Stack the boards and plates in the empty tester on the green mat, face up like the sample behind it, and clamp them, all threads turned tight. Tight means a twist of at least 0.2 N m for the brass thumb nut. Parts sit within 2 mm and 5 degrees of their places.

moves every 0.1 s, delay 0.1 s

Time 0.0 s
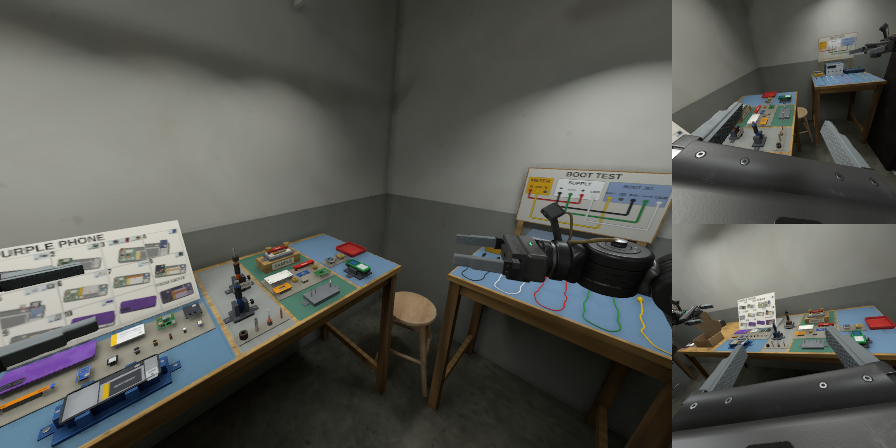C518 R560544357413507548549502587110e640589291 L407546321564507577570536438110e348586227

hold
B505500502
B516500507
B532500514
B546501520
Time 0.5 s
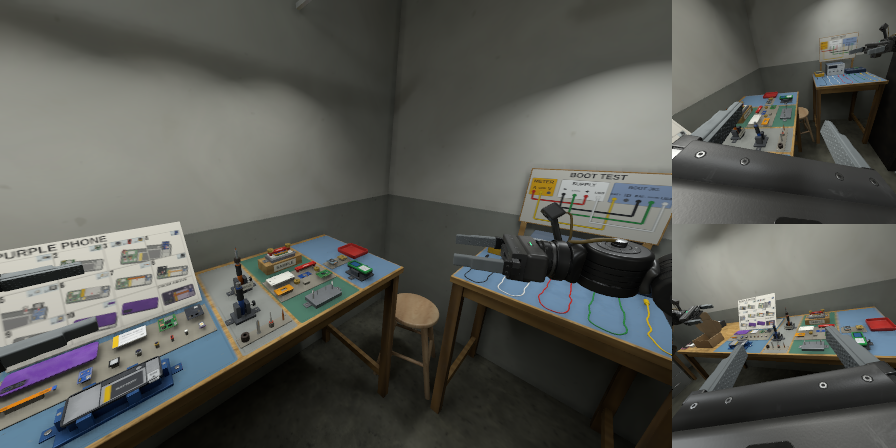C517 R560543357413507548549501587110e640589290 L407545321564507577570536439110e348586228

B556501524
L498502502 B560501525
R499499500 B559501524
L500499499 B552501523
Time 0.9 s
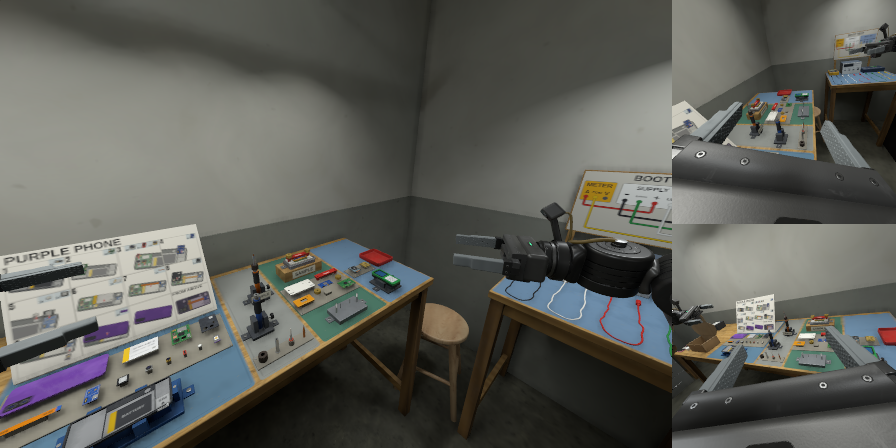C518 R560544357413507548549502587110e642589287 L407546321564507577570536438110e349586226

B540501518
R502499496 B526501511
hold
hold
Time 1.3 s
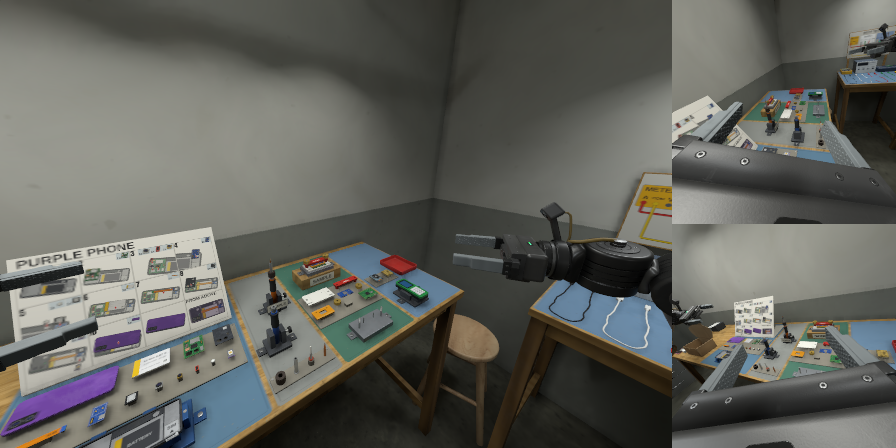C518 R560544357413507548549502587110e641589290 L407546321564507577570535438110e348585226

R502498497
hold
hold
hold
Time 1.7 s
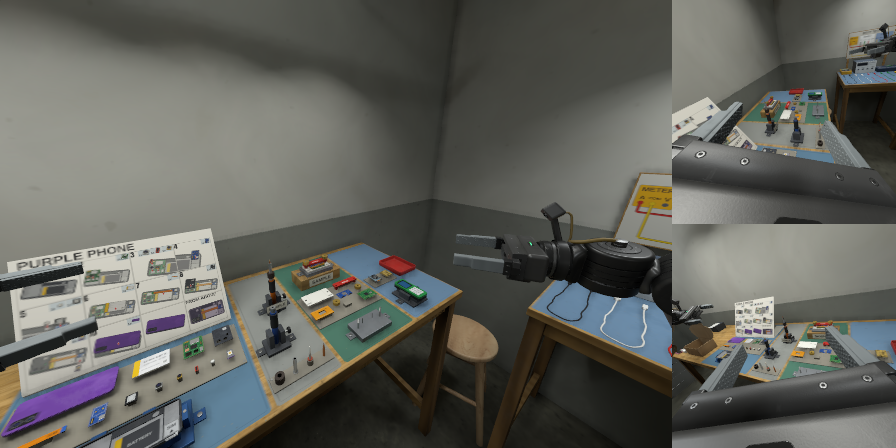C518 R560544357413507548549502587110e640589291 L407546321564507577570536438110e347585227

hold
hold
hold
hold
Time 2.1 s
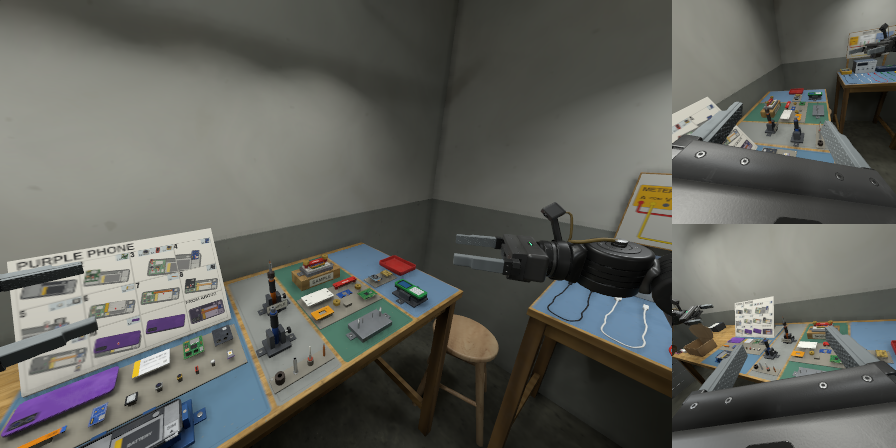C518 R560544357413507548549502587110e640589291 L407546321564507577570536438110e347585227

R494507504498502498500
R489516509496504495500
R480527515493507492500
R475535519492508490500
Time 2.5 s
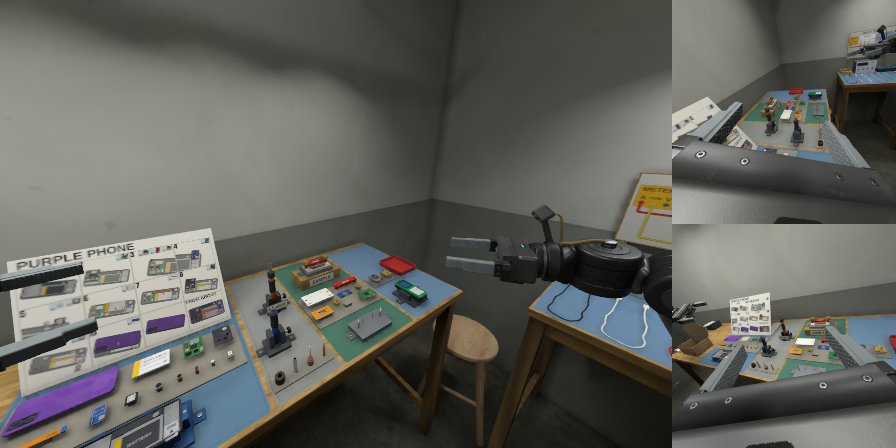C518 R557547359415512551551503586110e640588292 L407546321564507577570536438110e347585227

R471541521491510489500
R471544523490510488500
R471545522490511488500
R471546522490510488500
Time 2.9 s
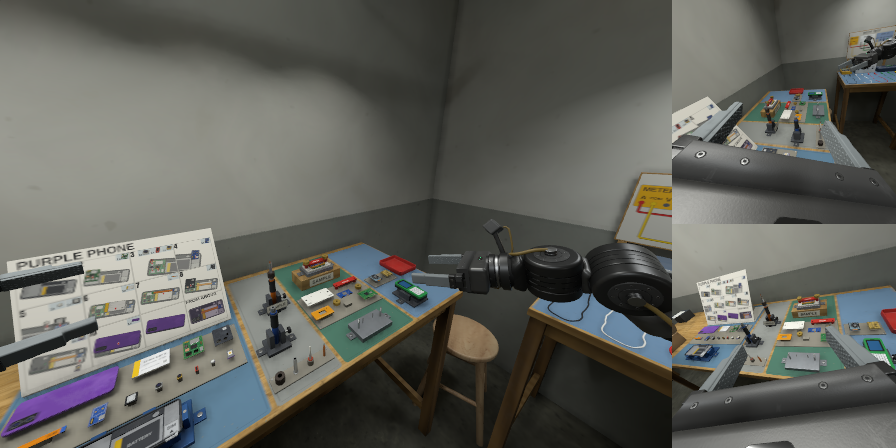C518 R547563367425530558562504578110e642576295 L407546321564507577570536438110e347585227

R472546520490510489500
R474547520490510489500e473412532
R474547520491510489500e459423541
R474548519491509490500
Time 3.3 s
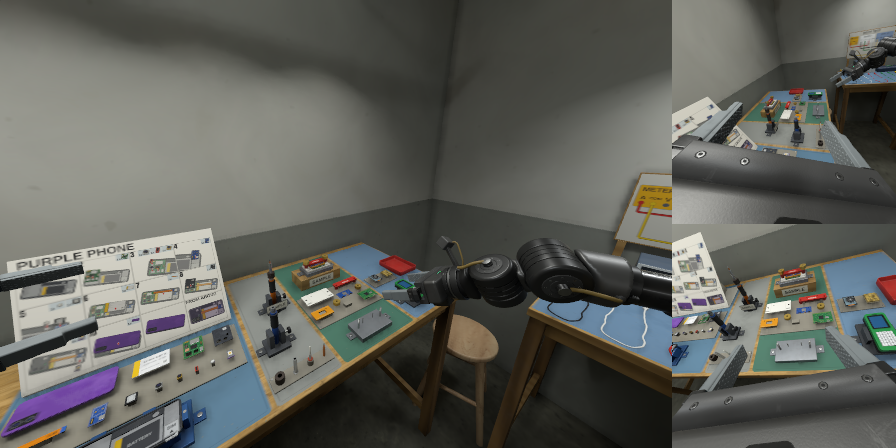C518 R536580375439549562573504569110e638544304 L407546321564507577570536438110e348586227

R475547518491509490500
R478543516492508491500
R482534512494506493500
R487524508496504495500
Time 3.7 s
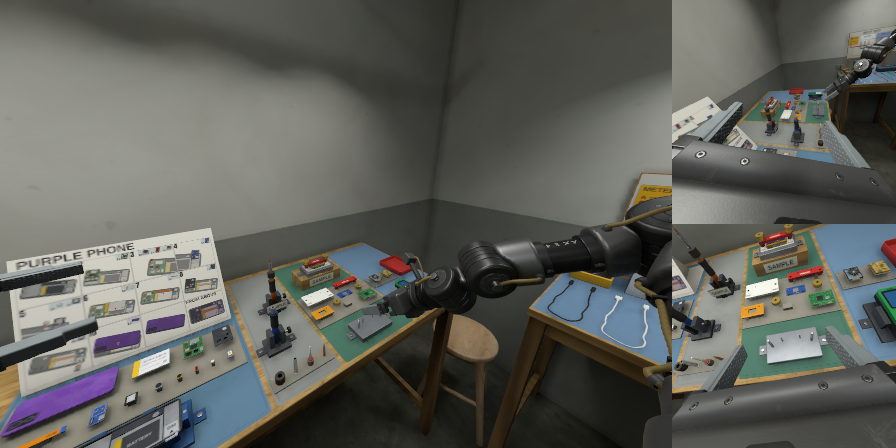C518 R528597382453563562580501560110e617525321 L407546321564507577570536438110e348585227

R494512504
R498504501
hold
hold
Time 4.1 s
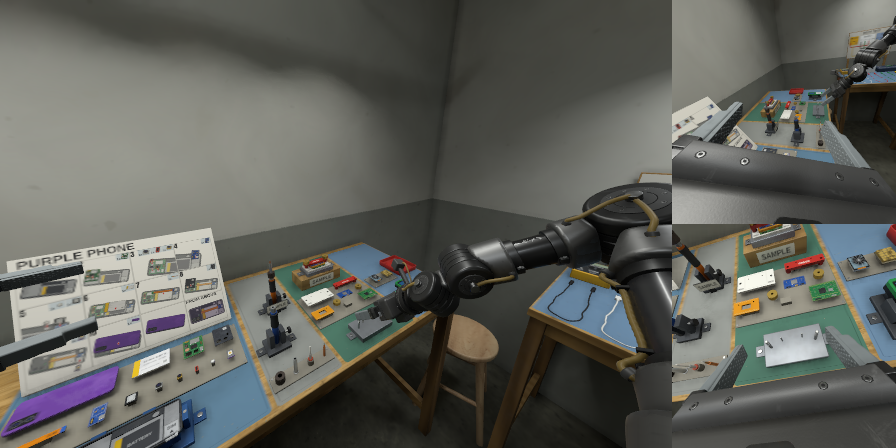C518 R525602383456566562582500558110e607522327 L407546321564507577570536438110e348585227

hold
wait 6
R501500500500501500500
R502500500 B500500501
R502500500 L499500499 B500500503
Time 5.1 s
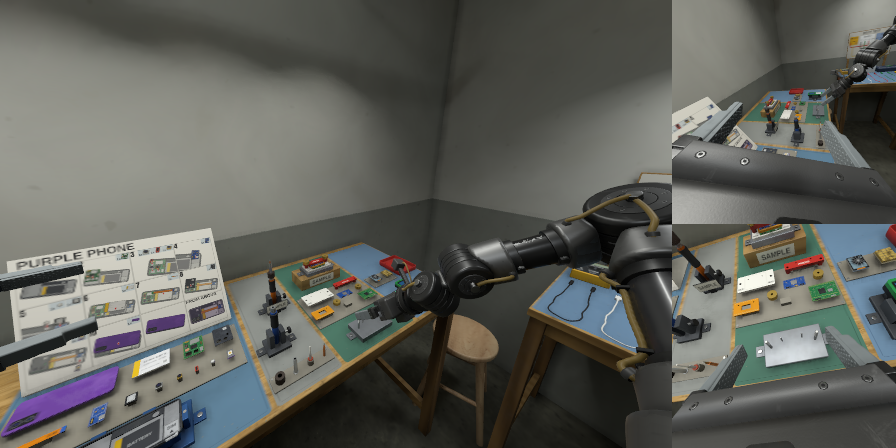C518 R525602383457565562582500557110e608522327 L407546321564507577570536438110e348585227

R502500500 L498500498500499500500 B500500505
R503500499 L496500496 B500500507
R505499499500501500500 L496500496 B500500509
R507499499 L496500496500499500500 B500500511
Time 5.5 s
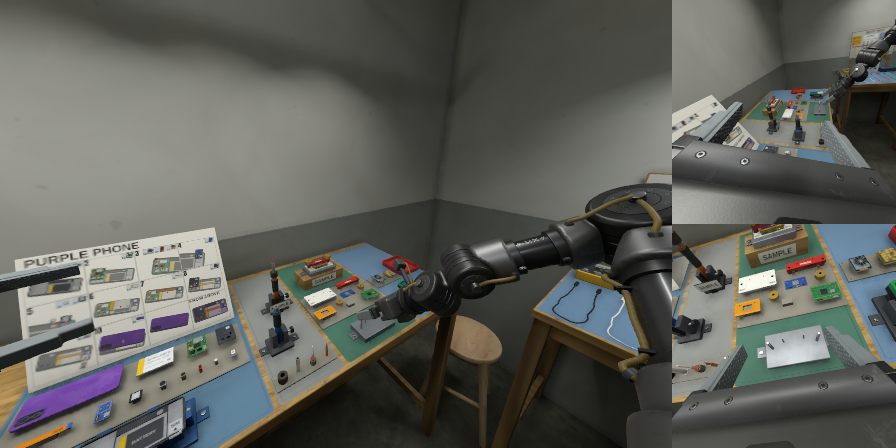C518 R526602383457566562582500557110e609522326 L406546320563507577571536439110e347585227

R509500499500502500500 L497500497 B500500512
R511501498500502500500 L498500498 B500500512
R514500497500502500500 L499500498 B500500513
R515500497500503500500 L498500498500499500500 B500500515
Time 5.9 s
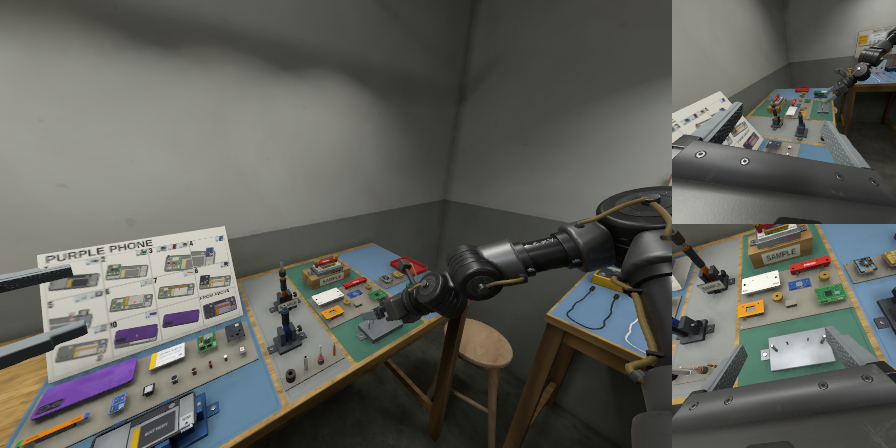C518 R530602383458565563584500555110e611523325 L405546319563507578571536440110e347585225

R516500497500503500500 L498499497 B500500517
R517500497500503500500 L497499497 B500500518
R519500496500503500500 L497500498 B500500518
R521500496500504500500 L498500498 B500500519
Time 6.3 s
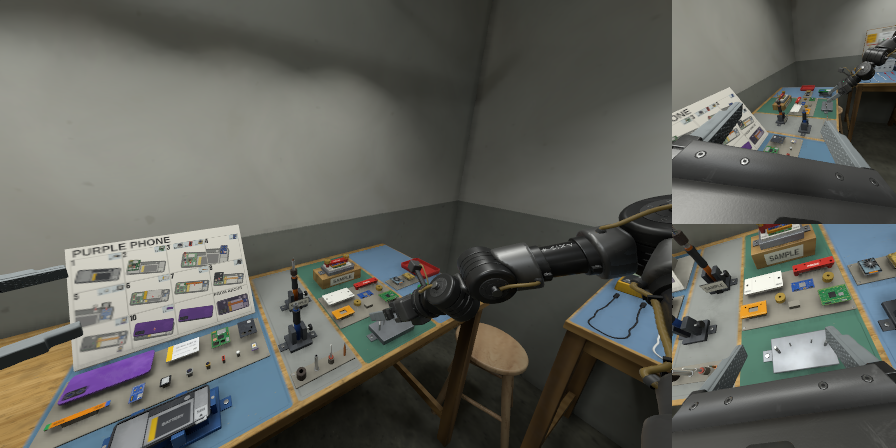C518 R536602382461565565586500552110e617525321 L404546318562507578572536440110e347585224

R522500495500504499500 L499500498500499500500 B499500519
R523500495500504500500 B499500520
R523500494500504500500 L499500499 B500500521
R523500494500504500500e520515484 L499499499 B500500521
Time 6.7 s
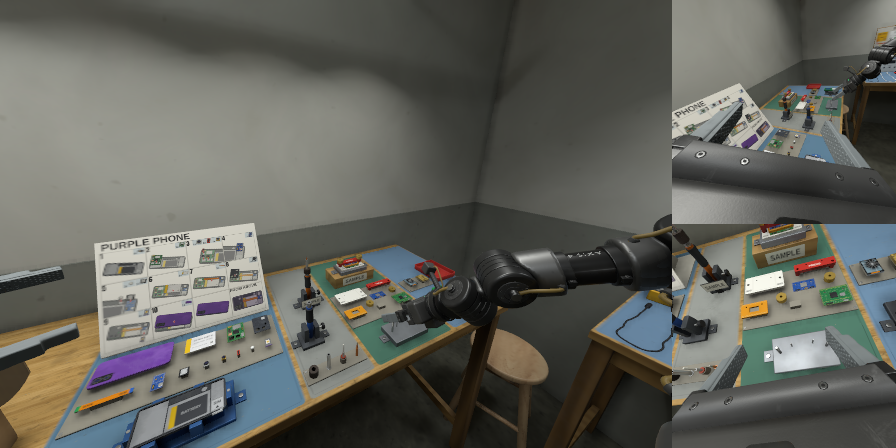C518 R545602380464565567588500548110e624528315 L403546318561507579572536441110e347585223

R523500494500504499500e521517483 L499500500 B500500520
R525500493500505500500 B500500520
R525499492500505500500 B500500521
R524500492500505500500 B500500520
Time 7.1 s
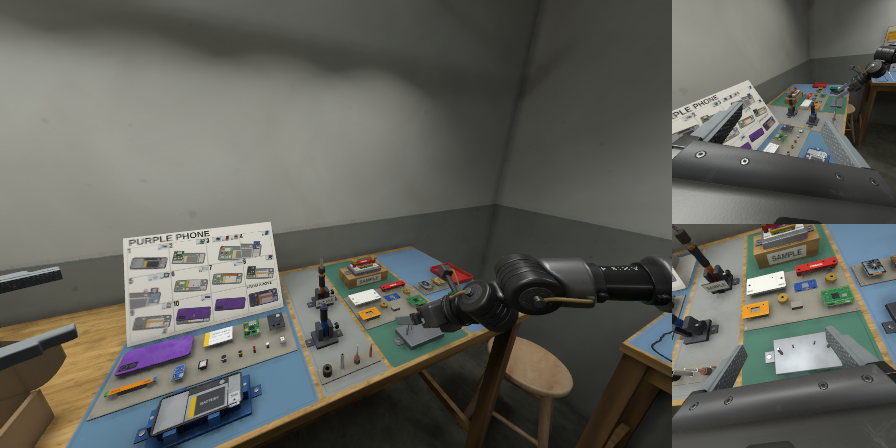C518 R554602377468565569591500542110e632535309 L403546318561507579572536441110e346585223

R523500492500504500500e519534482 B500500519
R523500492500504500500e518543483 L501500501 B500500518
R522501492500504500500e515549485 L502500502 B499500518
R522500492500504499500 B499500517
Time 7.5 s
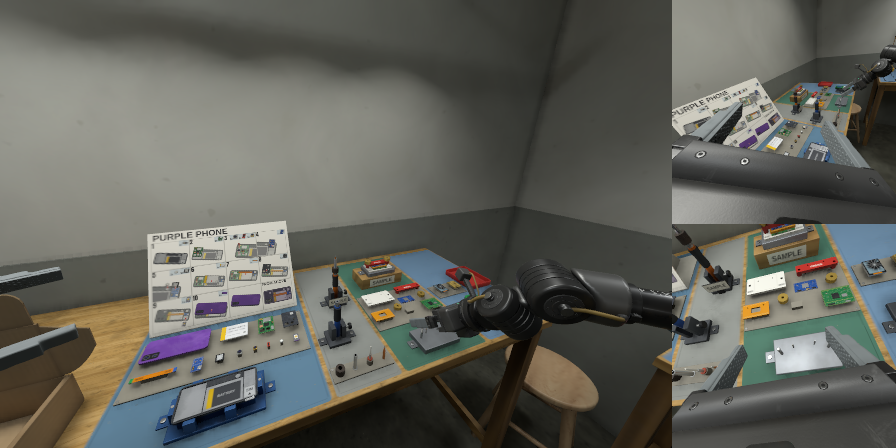C518 R563602374471565570593500537110e640548301 L403546318561507579572536441110e346585222

R521500492500504499500 L501500501 B500500517
R520499492500504500500 L501500501500501500500 B500500515
R518500492499504500500 L501500502 B500500513
R519501492499504500500e503526490 L503500503 B500500512
